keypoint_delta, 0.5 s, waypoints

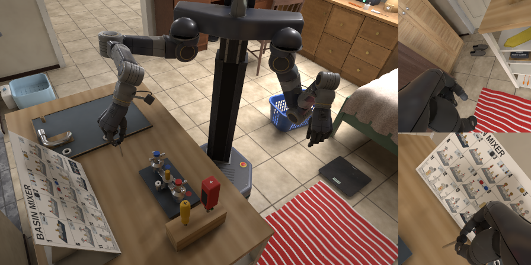R -252 672 640, 0 100 1, -57 0 -82, 2, tips 15 35 124, 15 60 125, 7 45 62, -10 43 56, -22 42 51. L 469 737 735, 0 100 0, 15 0 99, 18, tips 15 -24 125, 15 -69 125, 6 -44 74, -10 -40 66, -22 -39 59. Base. Camera 1693, 3 70 72, 100 -4 0

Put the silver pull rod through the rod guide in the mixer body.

R632508417496501497506501501t502514495i502487496m500500500r500499500l500500501 L501500500499501495500501504t500500500i500501500m500501500r500500500l500500500 B500500500
